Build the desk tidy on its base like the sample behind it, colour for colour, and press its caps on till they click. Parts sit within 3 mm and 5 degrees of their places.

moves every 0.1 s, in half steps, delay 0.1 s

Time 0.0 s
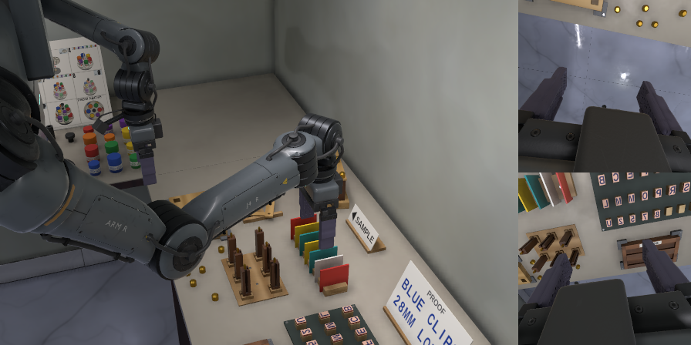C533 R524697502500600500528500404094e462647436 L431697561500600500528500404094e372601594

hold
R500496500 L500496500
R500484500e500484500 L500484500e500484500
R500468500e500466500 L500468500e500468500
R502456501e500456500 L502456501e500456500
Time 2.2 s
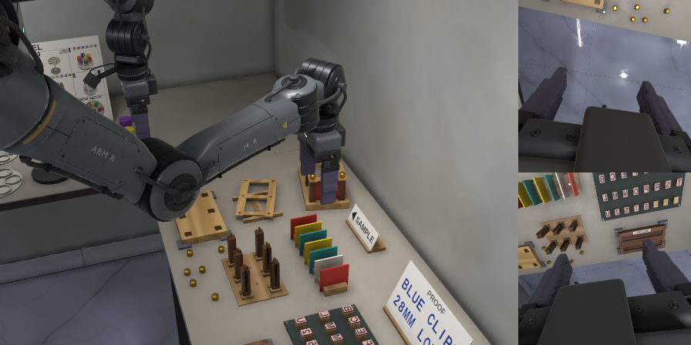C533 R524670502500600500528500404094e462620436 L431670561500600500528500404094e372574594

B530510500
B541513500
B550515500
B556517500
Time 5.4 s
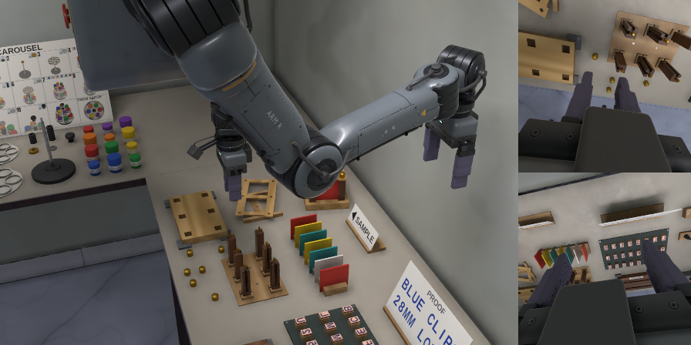C533 R586670510500600500528500404094e513629459 L480718561500600500528500404032e424616607

R510500465 L493568463e515530469
R507500473 L497546480
R504500488 L501522496
hold
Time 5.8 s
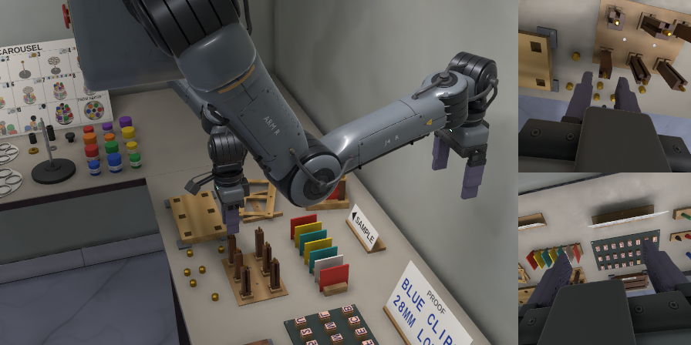C533 R588670503500600500528500404094e513630456 L478733552500600500528500404032e427623599

hold
hold
L500516500
L500534500
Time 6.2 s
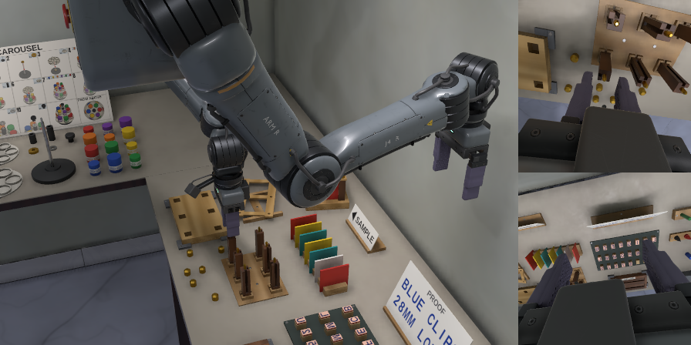C533 R589670502500600500528500404094e513630456 L478734552500600500528500404032e427624599

L500542500
L500542500
R500500500 L500530500
L503516500
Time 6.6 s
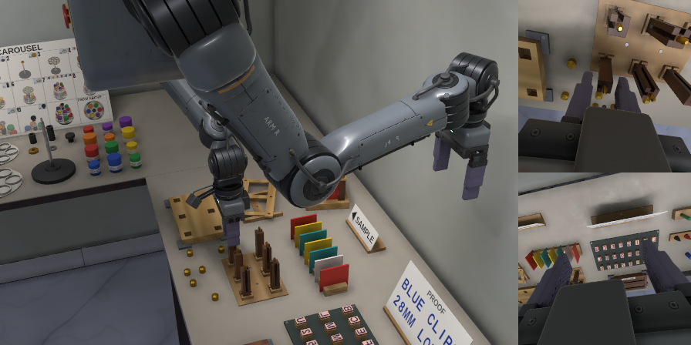C533 R589670502500600500528500404094e513630456 L478742552500600500528500404032e429626596

hold
hold
L497500500500498500477
hold
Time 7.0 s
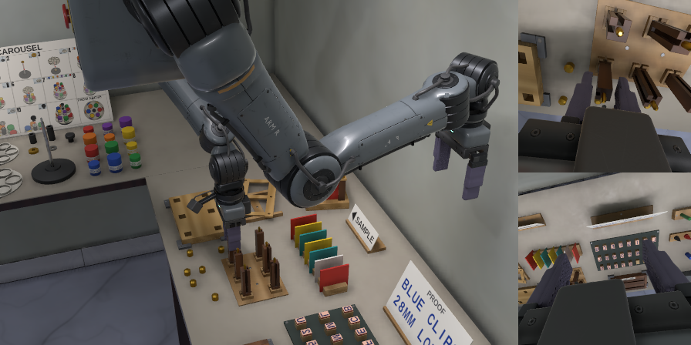C533 R589670502500600500528500404094e513630456 L478744552500600500528500404032e430627595

hold
hold
hold
hold
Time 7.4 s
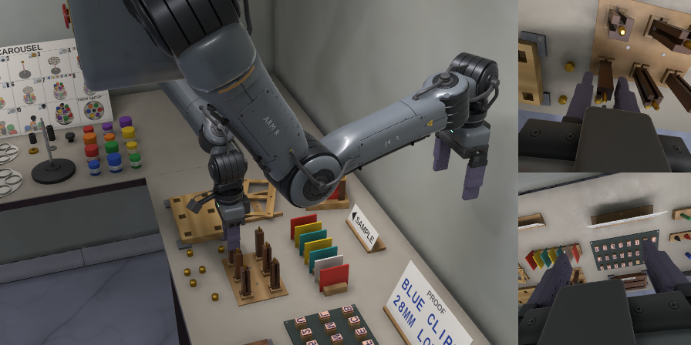C533 R589670502500600500528500404094e513630456 L478744552500600500529500404024e429627595

hold
hold
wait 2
L500484500
L500468503
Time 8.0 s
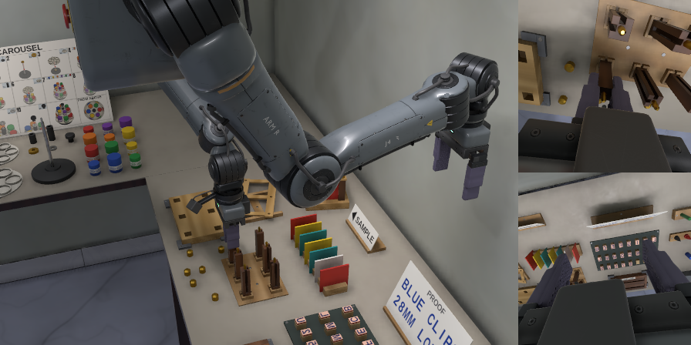C533 R589670502500600500528500404094e513630456 L478744552500600500529500404017e429627595

L494458518
L487456538
L479472564e486460547
L474490580500502500500
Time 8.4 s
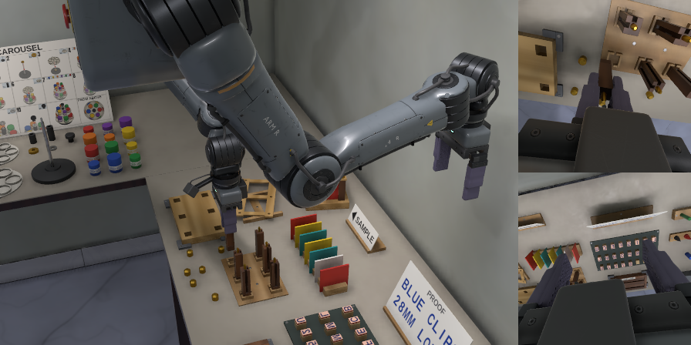C533 R589670502500600500528500404094e513630456 L476735558500600500529500404017e426623600

L474496590
L471500588
L475508576
L480518558
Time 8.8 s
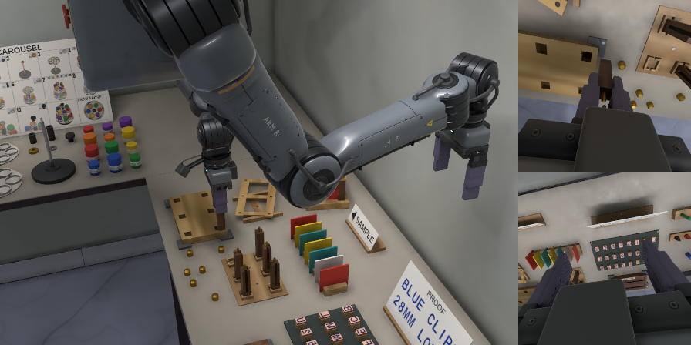C533 R589670502500600500528500404094e513630456 L470735577500600500528500404017e423613610

L491522533
L496518512
L500510500
hold
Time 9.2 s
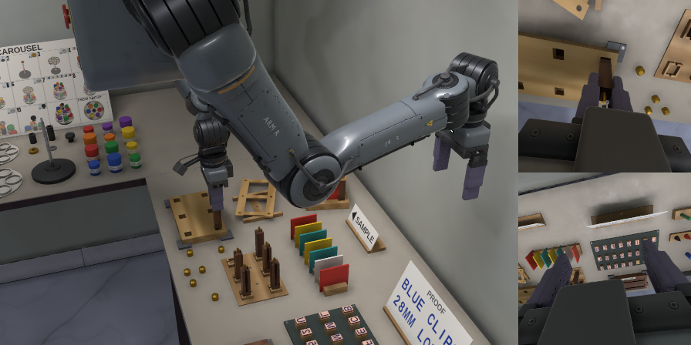C533 R589670502500600500528500404094e513630456 L467739583500600500528500404017e422612611

hold
hold
L500504500
L500506500
L500508500
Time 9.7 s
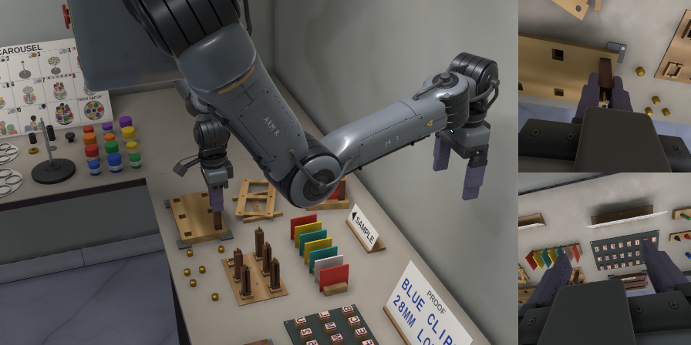C533 R589670502500600500528500404094e513630456 L468739583500600500528500404017e422612610

L499510502
L500510500
L500508500
L500510500
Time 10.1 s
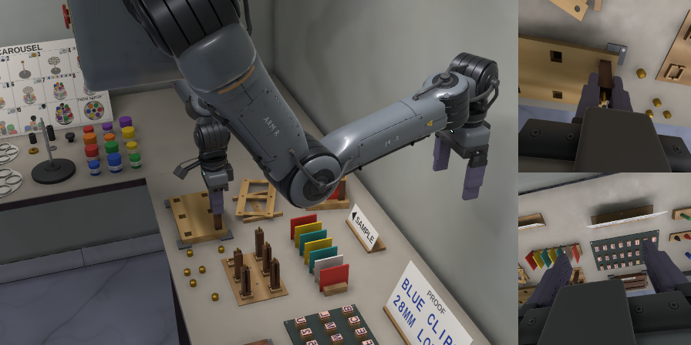C533 R589670502500600500528500404094e513630456 L468741583500600500528500404017e423614609

L500510500
L500510500
L500508500500500500515
L500506500
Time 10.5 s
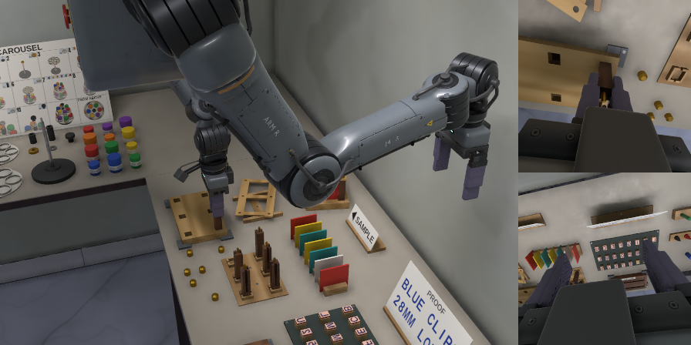C533 R589670502500600500528500404094e513630456 L468743583500600500528500404017e423615608

hold
hold
hold
hold
